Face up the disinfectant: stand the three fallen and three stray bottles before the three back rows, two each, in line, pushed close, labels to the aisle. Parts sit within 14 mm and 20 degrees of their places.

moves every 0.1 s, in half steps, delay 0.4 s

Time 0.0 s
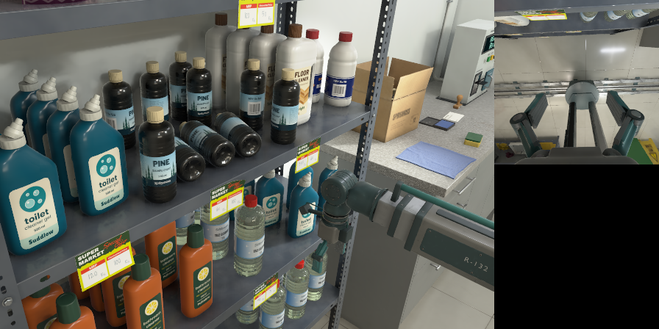C528 R560690483500600500567500574096e580635468

hold
R498486502502500502500
R495462507505500505500
R492428515508500509500
R487396522512500514500
R485372529515500518500
R483360531517500519500
R483354531517500519500
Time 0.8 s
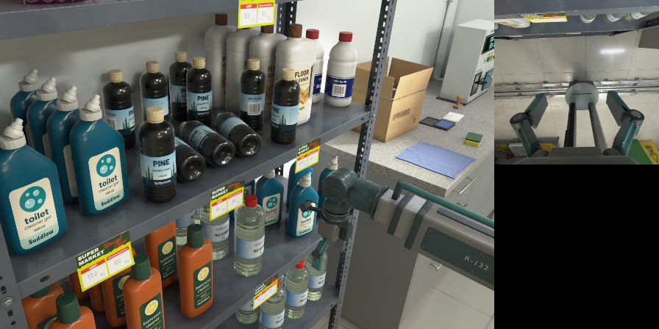C528 R559687483499600501567500574096e580634468

R483352531517500519500
R483350531517500519500
R483350533519500519500
R483350533519500519500
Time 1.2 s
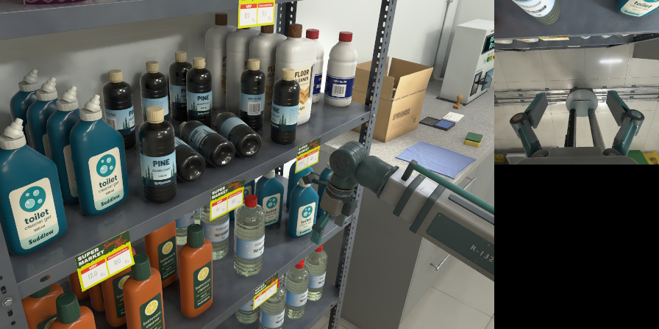C528 R557667487490599509567500574096e582620468

R483350533519500519500
R483350533518500521500
R483350533518500521500
R481350534518500521500
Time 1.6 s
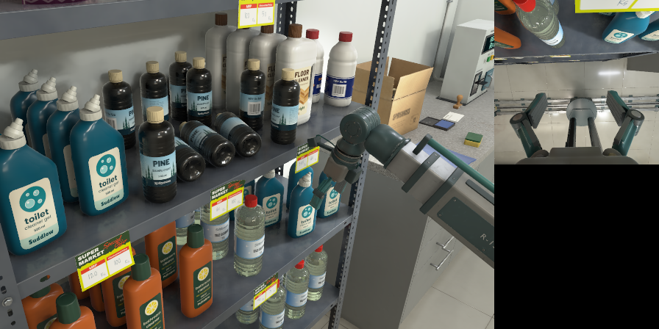C528 R554644492479596518567500574096e584602468

R481350532519500519500
R481348532519500519500
R483348533519502519500
R483348533520502521500
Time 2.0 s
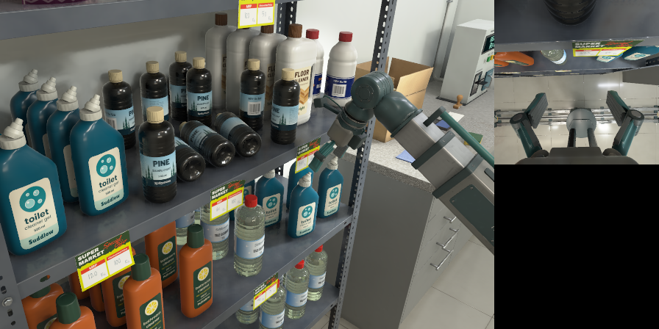C528 R552624497470592526567500574096e586584468

R483348533518500521500
R483352533518500521500
R483356531517500519500
R484376527515500516500
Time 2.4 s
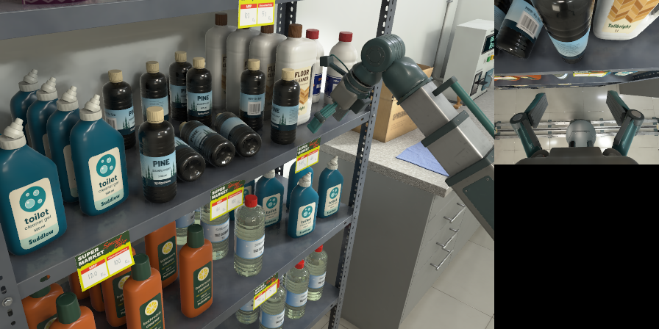C528 R549597502460584536567500574096e587567469

R487398522512500514500
R490432516510500509500
R495462509
hold
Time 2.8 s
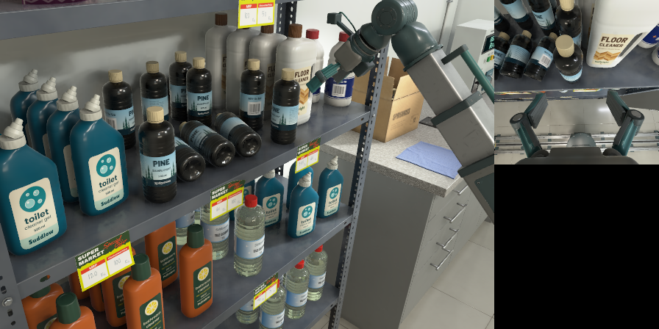C528 R547574507452576544567500574096e588551470

hold
R500498500500500502500
hold
hold
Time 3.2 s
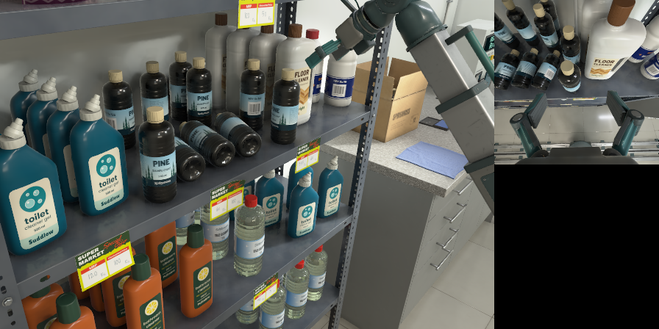C528 R545564509448571547567500574096e588541471

hold
B500504500
B500514500
B500528500
